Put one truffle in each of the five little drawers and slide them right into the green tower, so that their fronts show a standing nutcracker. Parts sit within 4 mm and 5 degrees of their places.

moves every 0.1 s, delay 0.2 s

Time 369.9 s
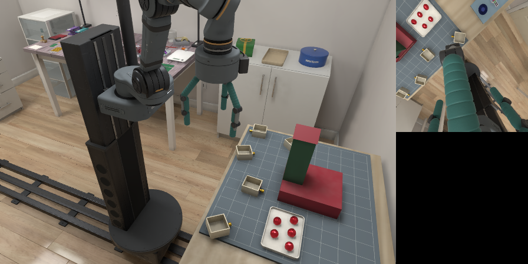C537 R511611401499600500460500408128e476544447

hold
B505500500
B517500500
B533500500
B546500500
B552500500
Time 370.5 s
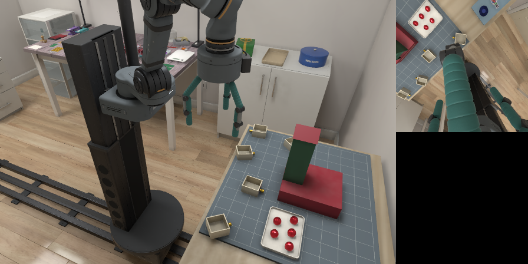C537 R514611399500600500460500408128e479544446

B551501500
B543501500
B530500500
B513500500
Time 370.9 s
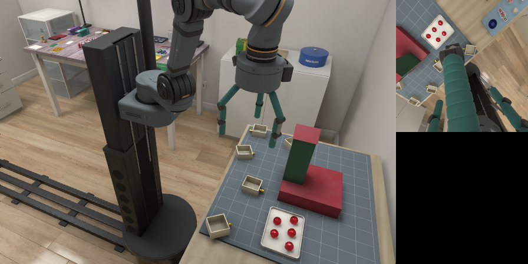C537 R536611390499600500460500408128e498544438

hold
hold
hold
hold
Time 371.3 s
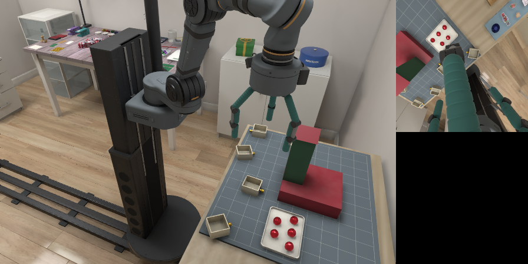C537 R540611388499600500460500408128e506544434

hold
hold
hold
hold
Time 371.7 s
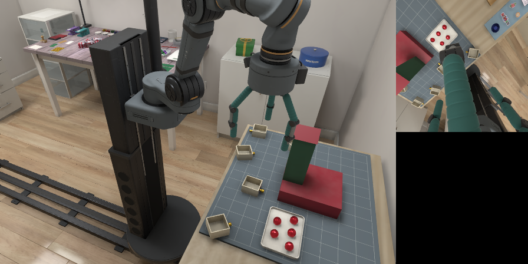C537 R540611388499600500460500408128e505544435

hold
hold
R500503500
R500507500e500508500
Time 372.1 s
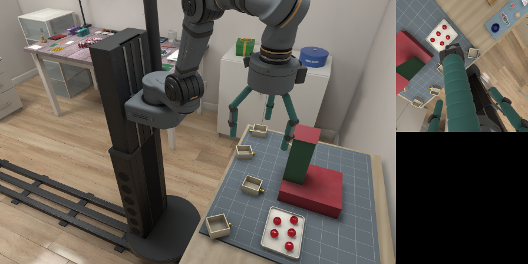C537 R540611388499600500460500408128e505544434

R500513500e500515500
R500519500e500520500
R500524500e500521501
R500527500e500521501
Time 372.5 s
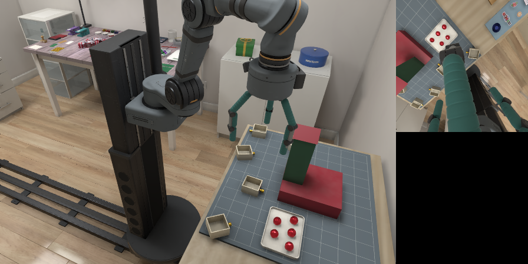C537 R540615388499600500460500408128e505547434

R500523500e500520500
R500520500e499520500
R500520500e499520500
R500520500e500520500
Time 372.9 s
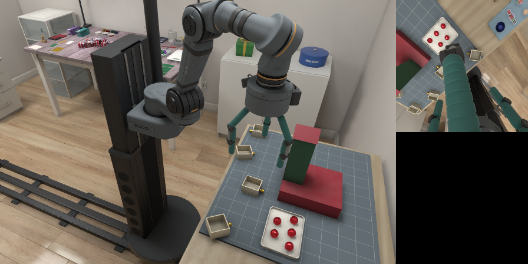C537 R540626388499600500460500408128e505556435

R500520500e500520500
R500521500e500520500
R500520500e500520500
R500519500e500520500
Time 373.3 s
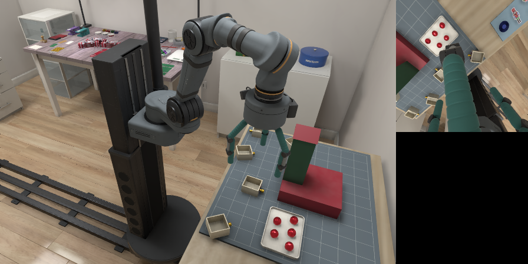C537 R540635388499600500460500408128e505565435

R500519500e500520500
R500519500e500520500
R500520500e500520500
R500520500e500520500
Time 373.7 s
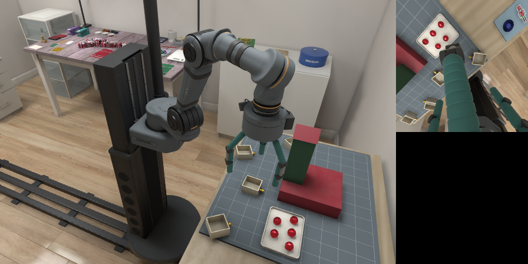C537 R540644388499600500460500408128e505574435

R500519500e500520500
R500519500e500520500
R500517500e500521500
R500511500e500518499
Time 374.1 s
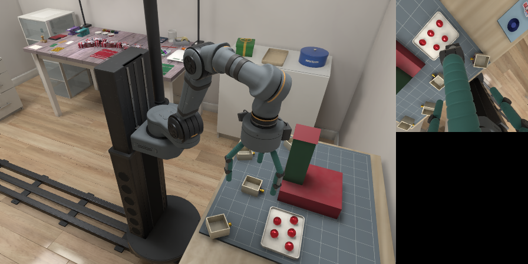C537 R540652388499600500460500408128e505582435

R500505500e500510499
Re500502500
hold
hold
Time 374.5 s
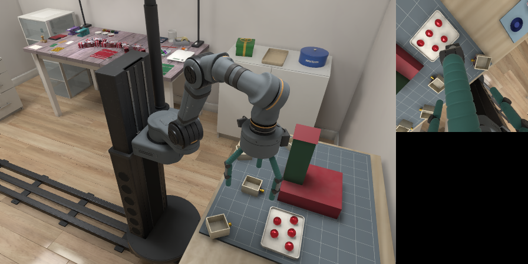C537 R540656388499600500460500408128e505589434

hold
R504506500500503500460
R511513499500507500460
R521524498500513500460
R529533498500518500460
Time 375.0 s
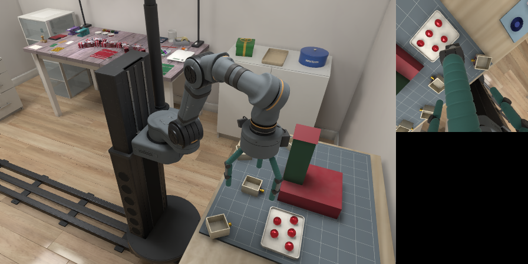C537 R541657388499600500458500409127e505589434

R536541498500522499460
R538544498499523499460
R535543498499521499460
R529540498499518499460
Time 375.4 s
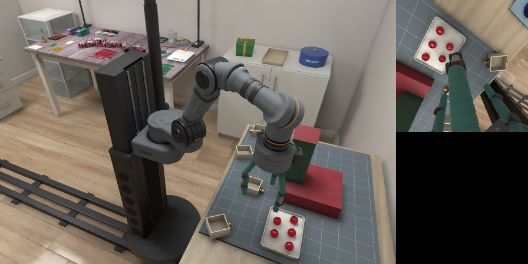C537 R552670388499600501437500422097e515593431

R519531499499512499460
R509521499499506499466
R503510499
R501503500
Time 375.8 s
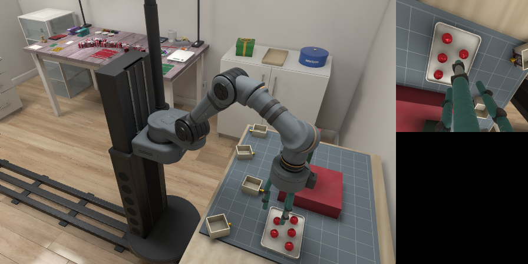C537 R565687387499600501419499441060e526599428

hold
hold
R501508501
R502515501
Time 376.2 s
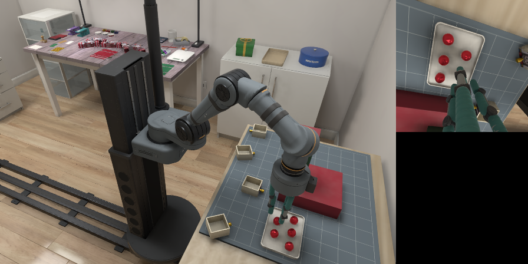C537 R565690387500600500418500443036e527599428

R502517500
R500513500500500499487
R499508500
hold
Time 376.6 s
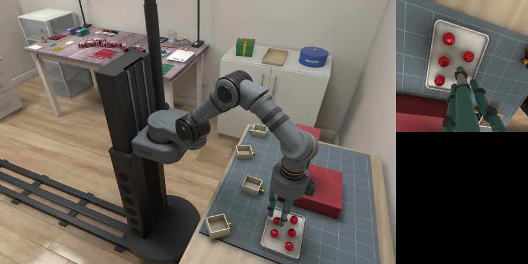C537 R566695387500600500418500443036e528601427

hold
R500498500
R500492500
R500483501
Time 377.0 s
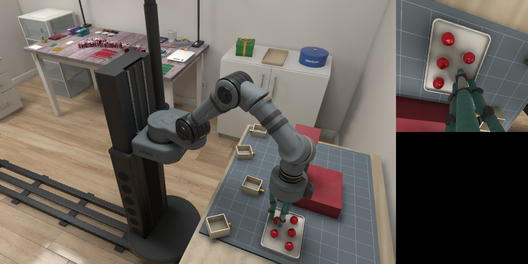C537 R566697387501600500418500443025e528601427

R496473505500502500500
R491468512500506500500
R482476526500513501500
R474488540501518501500
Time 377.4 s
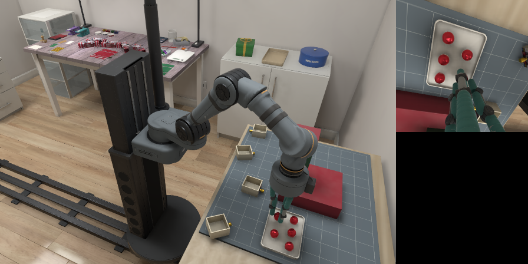C537 R565690388501600500418501443025e526598429

R472495550501522500500
R475498555501524501500
R483502553501522501500
R491505546501518501500
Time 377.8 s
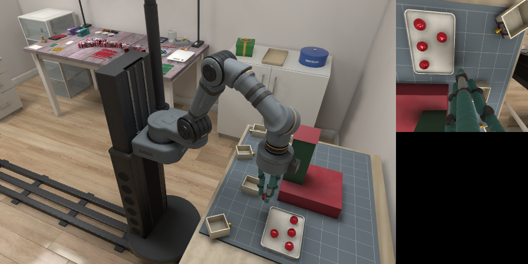C537 R556683403501600500406501465025e516590444

R496508531501512501500
R498510515501506501500
R499508505
hold
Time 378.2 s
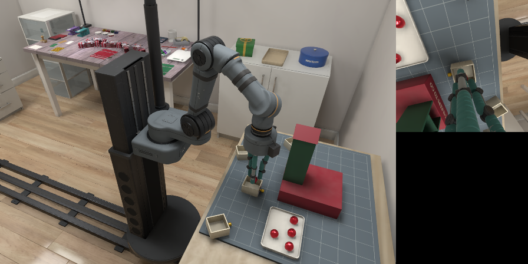C537 R551684422501600499400501492025e510586459

hold
hold
R501505502
R502511504500499501500
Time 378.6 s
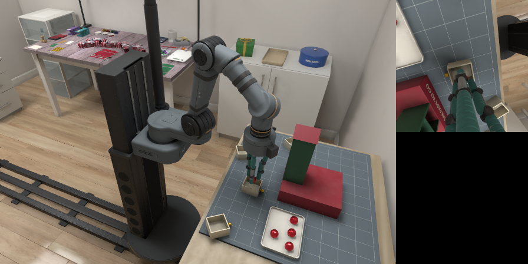C537 R550686424501600500400501493025e511586459

R502514505
R502515503
R500514501
R500513499
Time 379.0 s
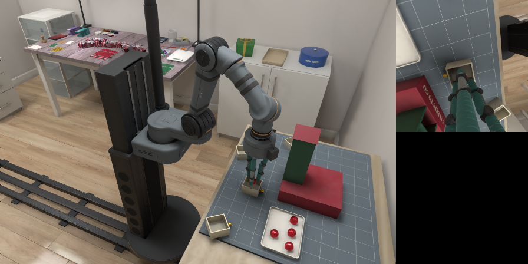C537 R551690425500600500400500492025e513587458

R500510499
R500508499500500500503
R500504500
hold
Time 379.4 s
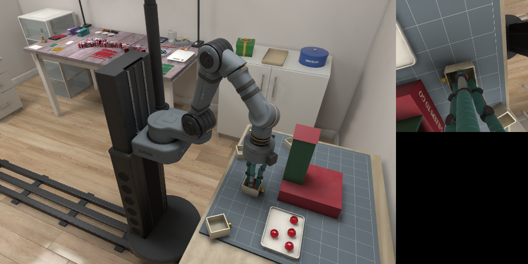C537 R551696425500600500400500492025e515587456

R500497500
R500495500500500500506
R500496500
hold
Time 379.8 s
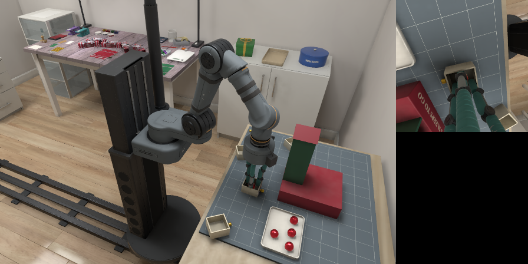C537 R551697425500600500400500492028e516587456

hold
R500500500500499500500
R499500500500490500500
R499500500500478500500
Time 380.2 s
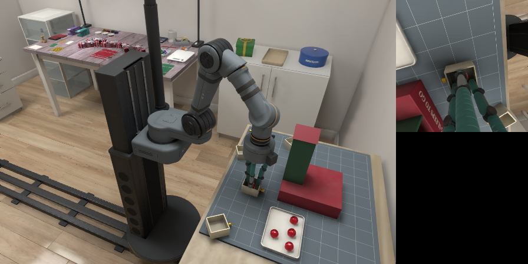C537 R551696425500600500400500492033e515587456

R499500500500465500500
R499500500500456500500
R498500500500452500500
R498500500500450500500
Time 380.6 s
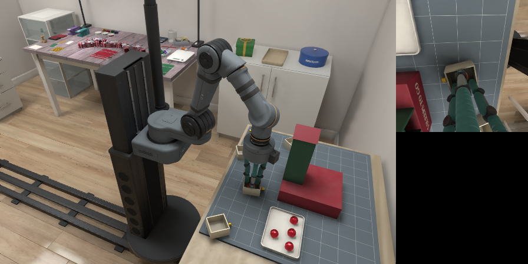C537 R551696425499600500407500462033e514587455

R498500499500450500500
R499500499500450500500
R499500499500450500500
R499500499500450500500
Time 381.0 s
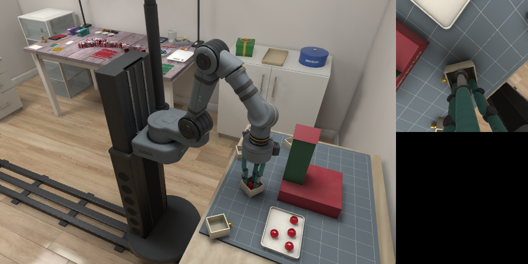C537 R550696425499600499457499410033e512587453

R500500498501451500500
R500500498501451500500
R500500498500450500500
R500500499500452500500
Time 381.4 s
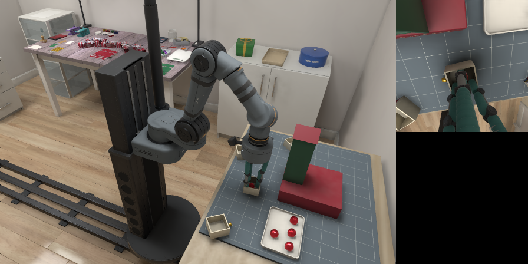C537 R550696424500600500530500405033e510587450

R500499500500461500500
R500500499500472499490
R500500499500485499490
R500500500500495500490
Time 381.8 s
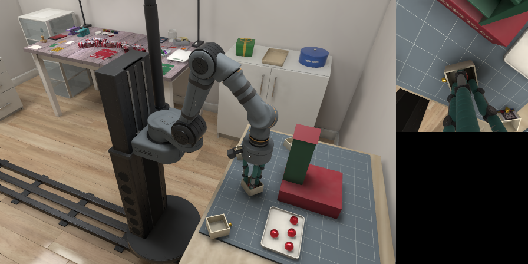C537 R550696424499600500583500445033e508587447

R501500500500499500490
R501500500500500500497
R500500500
R500500500500504500500
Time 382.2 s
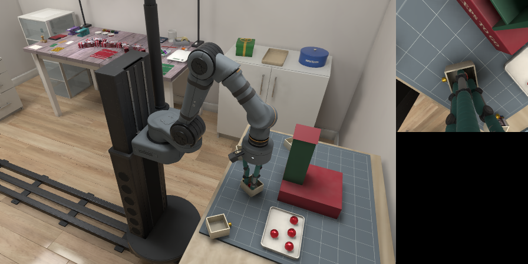C537 R550696424500600500590500457022e508587446

R502501502500524500500
R504501503501541500500
R504501503501531500500
R502501501500512500500
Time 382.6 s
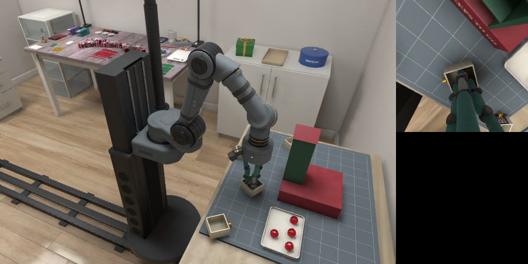C537 R550695424500600500583499444021e508587447

hold
hold
R500493500
R500485500
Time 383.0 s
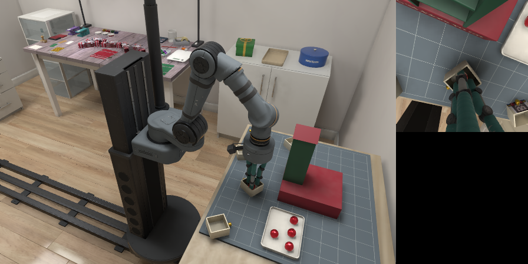C537 R551695424500600500565499424020e509587448

R501478496500499500500
R502476489500497500515
R505481472500492501500
R508488456500488501500
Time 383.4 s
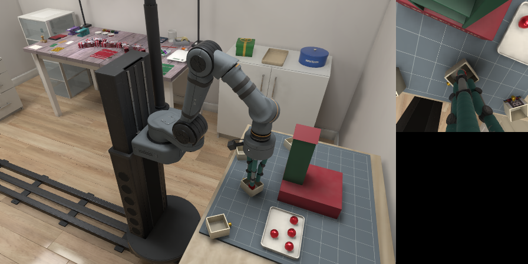C537 R551690424501600499565499424020e506587449

R511495445501485500500
R511500441500484500500
R511502440499484500500
R511504441499484499500
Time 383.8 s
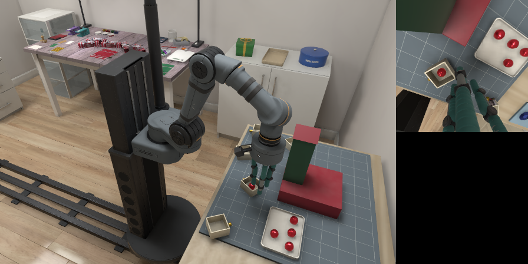C537 R554683407500600500576500435035e510589440

R510507446499485499500
R508510454499487499500
R506511470499492499500
R503512485499496499500
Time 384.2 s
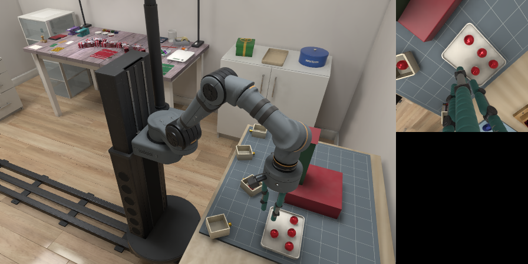C537 R559685383499600501589501455035e518598423

R501508495
hold
hold
R501505501
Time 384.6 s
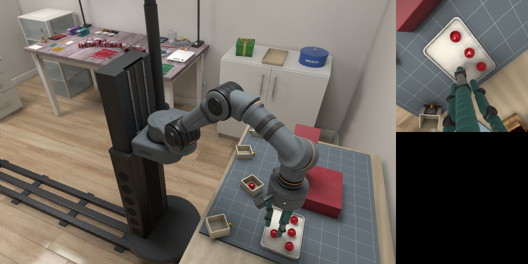C537 R560689375500600501593500462035e521603416

R502510501
R502515501499500500500
R501517501
R500514501
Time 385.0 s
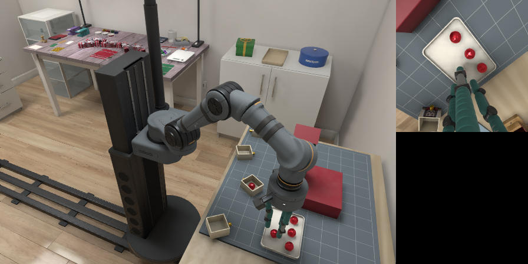C537 R561691375500600500592500462035e521604416

R500509500500500500488
R500504500
hold
hold
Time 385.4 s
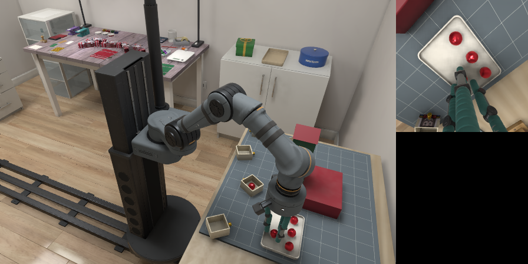C537 R561697375500600500592500462035e522605416

R500499500
R500492500
R500483500500501500500
R498475500500508500500
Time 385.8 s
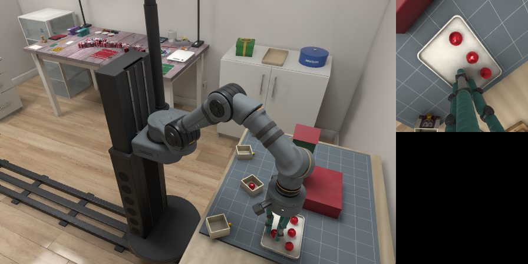C537 R561697375500600500592500462025e522605416

R495472501500516500500
R491477501500529500500
R487485501501541501500
R485493501501547501500
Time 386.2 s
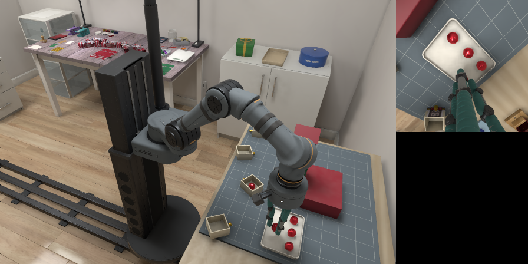C537 R560688376500600499587499451025e520602418

R485498502501547500500
R486500502500547500500
R486499502500548501500
R486500502501547501500
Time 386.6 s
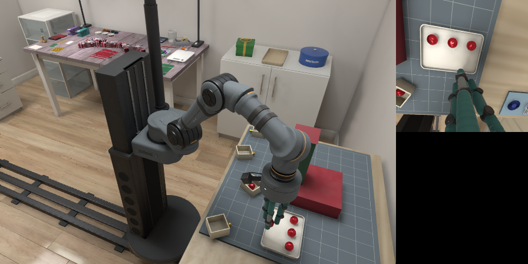C537 R554684376500600500540500408025e517598421

R485500501501547500500
R485500501500547500500
R485499502500548500500
R486499502500548500500
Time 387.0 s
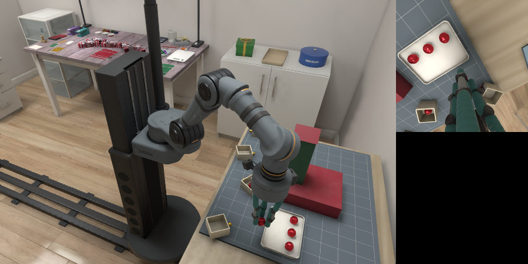C537 R548684377500600500470500405025e514596423

R486499502501547501500
R485500502501547501500
R485500502500547500500
R485500502500547500500
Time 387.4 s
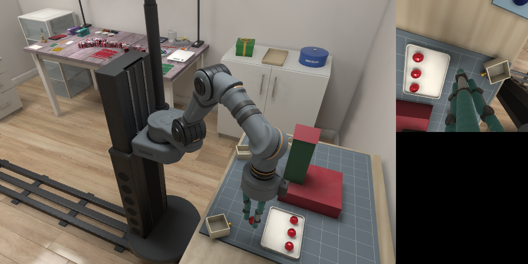C537 R542683378500600501415500448025e512594426

R486499502500548500500
R486500501500548501500
R485499501500548501500
R485499502500548500500
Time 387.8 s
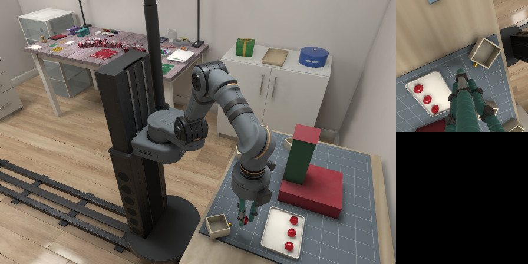C537 R535683379500600501401500516025e510593429

R486500502500547500500
R486500502500547500500
R485500502501547500500
R485499501501548500500
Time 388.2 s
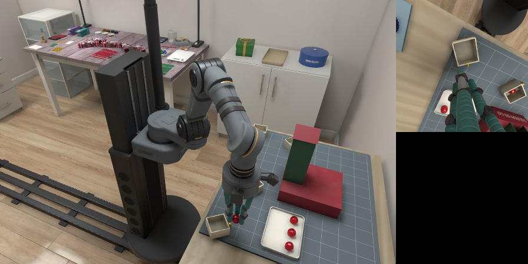C537 R529683379501600500436500577025e509592432

R485499501500548501500
R486500502500548501500
R486501502500546500500
R486503502500543500500
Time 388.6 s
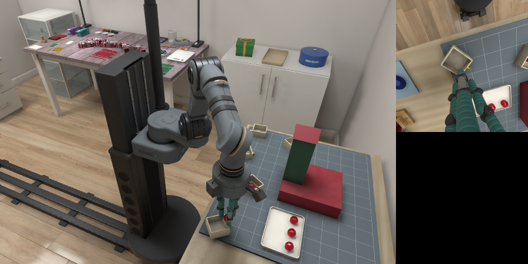C537 R523683380501600500503500600025e507591434

R488505501501538501500
R493507501501525501500
R497509500500513500500
R499506500
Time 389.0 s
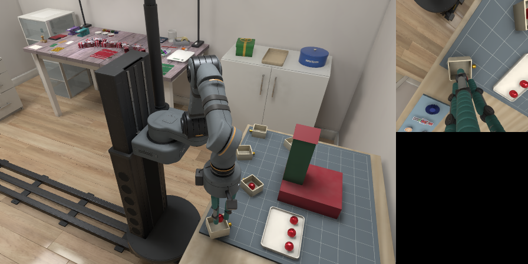C537 R517684381501600500562500578025e506591436

hold
hold
R501506501500500501500
R502511501
